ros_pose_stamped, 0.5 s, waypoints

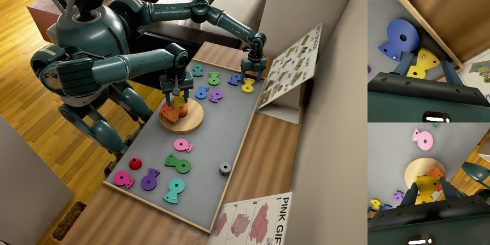R 417 -51 916, -2 2 -100, -77 -64 0, 56. L 618 371 762, 6 -9 -99, 84 54 0, 74. Base. Camera 714 -606 1564, -27 57 -78, 90 43 -1
right_pose: {position: {x: 0.4173, y: -0.0505, z: 0.9162}, orientation: {x: -0.904, y: 0.427, z: 0.013, w: 0.006}}
right_gripper: {position: 0.0556}
left_pose: {position: {x: 0.6184, y: 0.3711, z: 0.7622}, orientation: {x: 0.476, y: 0.877, z: -0.027, w: 0.050}}
left_gripper: {position: 0.0741}
base: {forward: 0.0000, left: 0.0000, turn_left: 0.000}

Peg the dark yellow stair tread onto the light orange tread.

right_pose: {position: {x: 0.4169, y: -0.0495, z: 0.8395}, orientation: {x: -0.906, y: 0.423, z: 0.012, w: 0.006}}
right_gripper: {position: 0.0458}
left_pose: {position: {x: 0.6187, y: 0.3709, z: 0.7617}, orientation: {x: 0.476, y: 0.877, z: -0.026, w: 0.051}}
